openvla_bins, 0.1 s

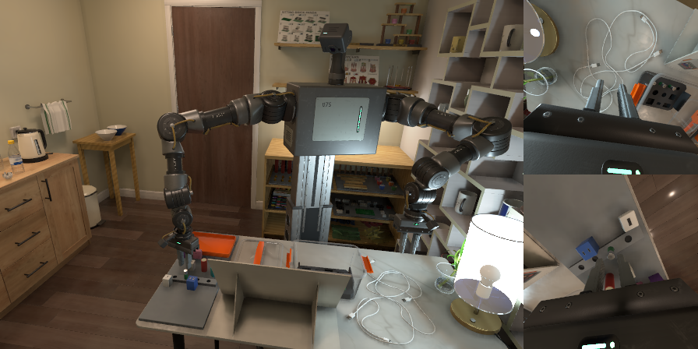R -292 339 1176, -3 93 36, -88 -20 42, 24. L 502 259 1067, -7 96 27, -100 -8 3, 26. Base. Camera 838, 3 -93 -36

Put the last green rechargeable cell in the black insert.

128 128 128 128 128 128 56 128 128 128 128 128 128 61 128 128 128
